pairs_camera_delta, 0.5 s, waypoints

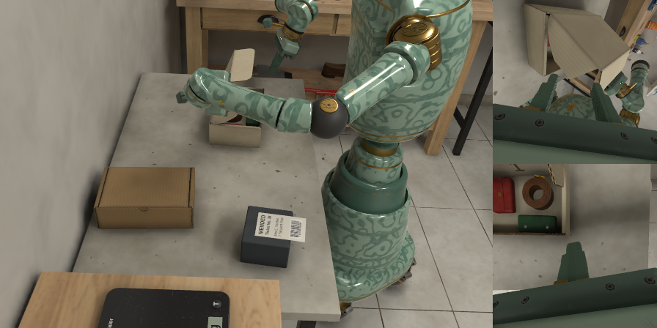R 87 -312 1622, -41 72 55, -15 -65 74, 0. L -48 -181 1344, 25 -3 97, 8 -100 -5, 52. Base. Camera 911, 5 -78 -63

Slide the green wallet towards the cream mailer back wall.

R: position x=-18 y=+78 z=-63 rotation rx=-2.6 ry=+8.2 rz=+9.3 | L: position x=-5 y=+1 z=+5 rotation rx=+11.6 ry=-2.9 rz=-36.0 grip=+12 | base forward=+0 left=-1 turn_left=+0.0
